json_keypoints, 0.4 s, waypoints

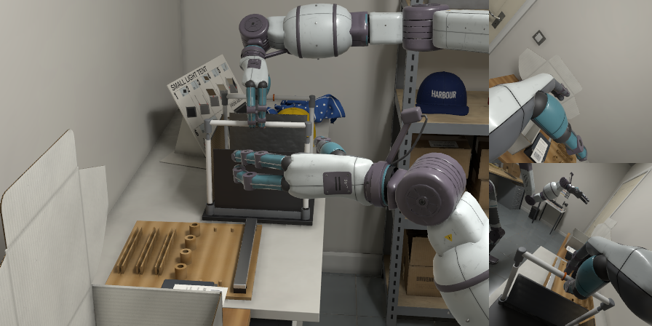R 639 -597 1068, 3 23 -97, 16 96 23, 12, tips 21 41 153, 33 73 155, 10 73 154. L 633 106 1259, 38 -92 -9, -92 -39 6, 119, tips 21 13 152, 30 -130 154, 6 -130 154. Base. Camera 723 1174 1685, -3 -92 -38, -100 3 -1
{"right": {"points": [635.6, -625.4, 1184.3, 636.7, -612.6, 1064.0, 641.6, -582.3, 1071.4], "thumb": [21.2, 41.1, 152.9], "index": [33.3, 72.8, 154.5], "middle": [9.7, 73.3, 154.2]}, "left": {"points": [587.6, 216.6, 1270.4, 569.3, 79.3, 1263.0, 697.3, 133.0, 1255.2], "thumb": [21.4, 13.5, 151.9], "index": [29.9, -129.6, 153.6], "middle": [5.8, -130.1, 154.5]}, "base": [0.0, 0.0, 0.000]}

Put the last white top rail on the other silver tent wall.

{"right": {"points": [635.6, -625.7, 1167.4, 637.7, -607.4, 1048.4, 640.9, -588.2, 1053.1], "thumb": [22.3, 54.4, 149.2], "index": [32.5, 66.8, 151.8], "middle": [8.9, 66.3, 151.4]}, "left": {"points": [587.7, 216.5, 1270.5, 569.3, 79.3, 1263.1, 697.3, 133.0, 1255.3], "thumb": [21.3, 13.5, 151.9]}}
